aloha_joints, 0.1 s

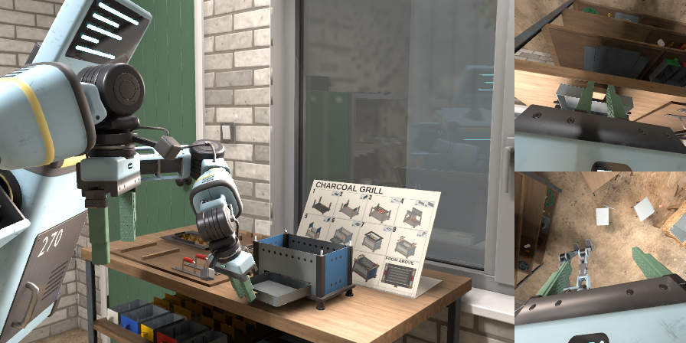R joints 148 75 -94 128 -64 108 -124, 330 -341 305, 1 0 -100, 0 -100 0, 110. L joints 117 29 -114 113 65 -87 135, 477 175 50, 31 33 -89, -72 69 1, 23. Torso joints 445. Base. Camera 553 -1032 482, -4 99 -11, 100 4 0
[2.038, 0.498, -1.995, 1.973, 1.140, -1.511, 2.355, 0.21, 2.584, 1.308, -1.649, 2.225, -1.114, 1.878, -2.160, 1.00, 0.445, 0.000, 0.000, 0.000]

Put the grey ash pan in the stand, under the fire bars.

[2.040, 0.524, -1.998, 1.976, 1.135, -1.505, 2.342, 0.00, 2.584, 1.304, -1.649, 2.223, -1.115, 1.877, -2.159, 1.00, 0.445, 0.000, 0.000, 0.000]
